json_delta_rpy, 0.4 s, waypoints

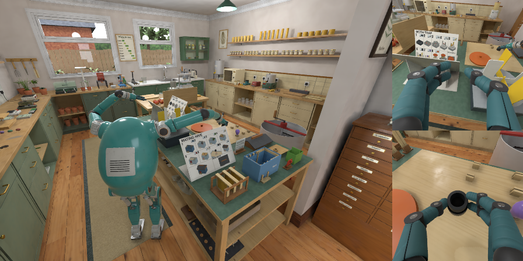R 517 -803 112, 66 -43 -61, -55 -84 0, 33, tips 0 -25 145, 12 24 146, -12 26 147. L 536 -1 390, 57 -74 -36, -79 -61 0, 25, tips 0 21 146, 12 -20 147, -12 -20 147. Base. Camera -1069 -433 792, 90 -4 -43, -5 -100 -1

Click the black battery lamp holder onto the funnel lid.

{"right": {"position": {"x": -92.0, "y": 118.4, "z": -17.1}, "rotation": {"roll": 0.6, "pitch": 0.8, "yaw": 12.1}, "grip": 0.14, "thumb": {"thumb_x": 0.0, "thumb_y": 13.9, "thumb_z": -4.6}, "index": {"index_x": 0.0, "index_y": -10.9, "index_z": -3.0}, "middle": {"middle_x": 0.0, "middle_y": -12.4, "middle_z": -3.2}}, "left": {"position": {"x": 0.6, "y": 0.4, "z": -0.4}, "rotation": {"roll": 0.0, "pitch": 0.0, "yaw": 0.1}, "thumb": {"thumb_x": 0.0, "thumb_y": 0.3, "thumb_z": -0.5}, "index": {"index_x": 0.0, "index_y": 0.0, "index_z": -0.2}, "middle": {"middle_x": 0.0, "middle_y": -0.5, "middle_z": -0.1}}, "base": {"forward": 0.2, "left": 0.0, "turn_left": 0.0}}
